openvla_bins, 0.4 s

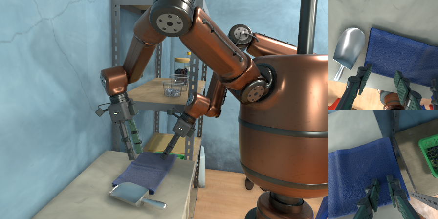R 8 191 1139, -47 82 33, 27 -22 94, 20. L -104 147 937, 27 95 15, 28 -22 93, 54. Camera 1296, 4 -97 -24

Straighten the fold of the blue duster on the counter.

128 129 128 128 128 128 37 128 128 128 128 128 128 100
